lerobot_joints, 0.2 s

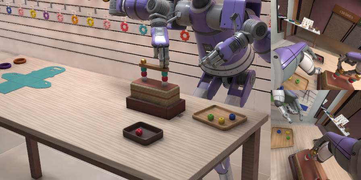R joints 138 14 -88 92 79 -68 44, 543 106 202, 0 -1 -100, 79 61 -1, 14, tips 15 33 124, 24 63 125, 6 61 125, -10 42 57. L joints 47 56 16 125 73 -70 69, 512 260 226, 30 -76 -57, -93 -37 0, 22, tips 15 -21 124, 15 -73 125, 6 -43 74, -10 -40 66. Torso joints 325. Base. Camera 1856 1077 736, -71 -60 -36, -63 77 -5
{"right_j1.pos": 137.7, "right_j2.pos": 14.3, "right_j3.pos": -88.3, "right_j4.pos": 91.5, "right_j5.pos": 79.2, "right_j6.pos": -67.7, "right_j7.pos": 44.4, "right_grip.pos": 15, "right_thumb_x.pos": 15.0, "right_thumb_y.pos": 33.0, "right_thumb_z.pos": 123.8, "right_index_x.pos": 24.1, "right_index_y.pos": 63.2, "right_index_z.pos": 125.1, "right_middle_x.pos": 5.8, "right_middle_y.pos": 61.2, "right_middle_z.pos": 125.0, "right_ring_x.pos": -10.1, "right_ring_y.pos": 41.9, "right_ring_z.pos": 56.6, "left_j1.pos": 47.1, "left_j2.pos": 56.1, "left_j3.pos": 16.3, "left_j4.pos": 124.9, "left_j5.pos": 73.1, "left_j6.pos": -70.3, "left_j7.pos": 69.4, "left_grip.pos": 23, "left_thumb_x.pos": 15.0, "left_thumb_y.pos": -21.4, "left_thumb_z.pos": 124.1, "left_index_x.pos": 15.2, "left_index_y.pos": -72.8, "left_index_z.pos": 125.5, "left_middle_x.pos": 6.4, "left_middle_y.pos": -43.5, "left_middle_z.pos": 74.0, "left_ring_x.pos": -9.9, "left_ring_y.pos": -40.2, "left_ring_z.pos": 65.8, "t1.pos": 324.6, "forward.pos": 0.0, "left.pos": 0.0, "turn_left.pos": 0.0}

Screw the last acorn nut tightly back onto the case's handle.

{"right_j1.pos": 142.4, "right_j2.pos": 7.7, "right_j3.pos": -93.0, "right_j4.pos": 90.7, "right_j5.pos": 73.6, "right_j6.pos": -79.6, "right_j7.pos": 76.5, "right_grip.pos": 0, "right_thumb_x.pos": 16.7, "right_thumb_y.pos": 46.5, "right_thumb_z.pos": 119.6, "right_index_x.pos": 22.9, "right_index_y.pos": 56.9, "right_index_z.pos": 123.2, "right_middle_x.pos": 5.7, "right_middle_y.pos": 55.1, "right_middle_z.pos": 122.7, "right_ring_x.pos": -10.0, "right_ring_y.pos": 41.8, "right_ring_z.pos": 56.6, "left_j1.pos": 46.8, "left_j2.pos": 56.0, "left_j3.pos": 16.4, "left_j4.pos": 124.9, "left_j5.pos": 73.0, "left_j6.pos": -70.2, "left_j7.pos": 69.2, "left_grip.pos": 23, "left_thumb_x.pos": 15.3, "left_thumb_y.pos": -21.5, "left_thumb_z.pos": 124.1, "left_index_x.pos": 15.2, "left_index_y.pos": -72.0, "left_index_z.pos": 125.4, "left_middle_x.pos": 6.4, "left_middle_y.pos": -43.6, "left_middle_z.pos": 74.2, "left_ring_x.pos": -9.9, "left_ring_y.pos": -40.0, "left_ring_z.pos": 65.4, "t1.pos": 325.8, "forward.pos": -0.1, "left.pos": 0.1, "turn_left.pos": 0.0}
